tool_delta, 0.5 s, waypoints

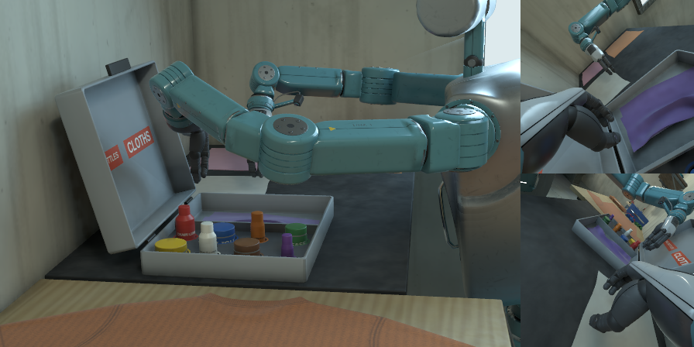R -12 482 1879, 0 100 0, -25 0 -97, 52, tips 15 13 124, 21 80 125, 4 80 125. L -138 416 1596, 0 100 0, -12 0 -99, 22, tips 15 -28 124, 21 -65 125, 4 -66 125. Base. Camera 540, -1 25 97, 100 3 0

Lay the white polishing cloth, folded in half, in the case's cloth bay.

R487487540501500500501t500500500i500500500m500500500 L500500501500500499501t500500500i500500500m500501500 B500500500
